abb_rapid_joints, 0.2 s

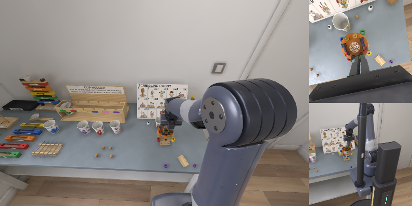R joints -14 22 102 -5 45 16, 466 87 964, 20 -1 -98, 1 -100 1, 6. Torso joints 493. Base. Camera 26 158 1528, 76 3 -65, 5 -100 0
MoveAbsJ [-13.8,22.5,101.7,-4.6,45.1,15.9], vmax, fine, tool0;
g_MoveTo 6.3;
Set_torso [493.1];
Set_base [0.0,0.0,0.0];

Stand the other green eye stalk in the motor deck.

MoveAbsJ [-13.8,22.6,102.1,-4.8,44.1,16.1], vmax, fine, tool0;
g_MoveTo 0.3;
Set_base [0.0,-0.1,0.0];
